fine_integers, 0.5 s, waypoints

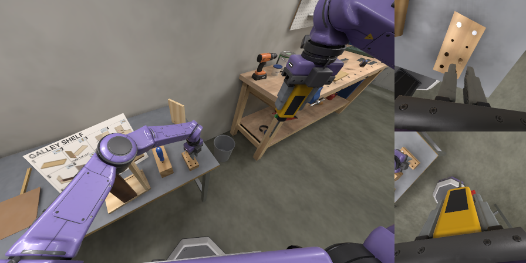R 433 -293 519, 1 0 -100, -12 -99 0, 46. L 564 -21 82, -1 0 -100, 61 -80 0, 17. Base. Camera 130 -9 761, 67 -5 -74, -8 -100 0
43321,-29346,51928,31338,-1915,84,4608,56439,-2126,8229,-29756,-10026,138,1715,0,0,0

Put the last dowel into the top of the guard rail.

43236,-29140,52096,31319,-1911,104,3615,56412,-1860,4649,-29693,-10159,-88,1715,-1,0,1
